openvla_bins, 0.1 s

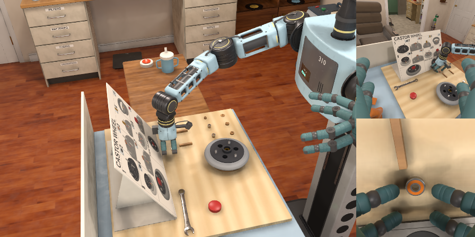R -35 120 1357, 5 79 62, 10 61 -78, 33, tips 19 -24 109, 19 24 109, -19 24 109, -19 -24 109. L 289 7 775, -87 1 49, 36 -67 65, 112, tips 19 66 131, 19 -66 131, -19 -66 131, -19 66 131. Base. Camera 942, -4 -79 -62

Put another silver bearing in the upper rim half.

128 128 128 128 128 128 58 128 132 128 128 124 128 128 125 128 128 132 128 128 128 128 128 128 128 255 128 128 128 128 128 128 128 128 128 128 128 128 128 128 128
